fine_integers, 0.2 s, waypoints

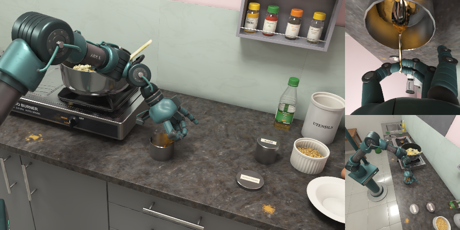R 706 155 85, 46 -47 -75, 63 77 -10, 1, tips 0 -14 129, 35 82 143, 12 5 130, -12 6 131, -35 83 143. Camera 235 -664 749, 39 75 -53, 90 -43 6
70649,15490,8525,7843,23371,-4220,108,0,-1364,12866,3455,8198,14343,1151,545,13026,-1151,584,13124,-3454,8337,14269

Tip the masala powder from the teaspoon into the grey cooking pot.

69836,16215,7631,8226,24642,-3742,0,0,-881,12493,3454,8246,14295,1151,275,12952,-1152,415,13069,-3454,8300,14289
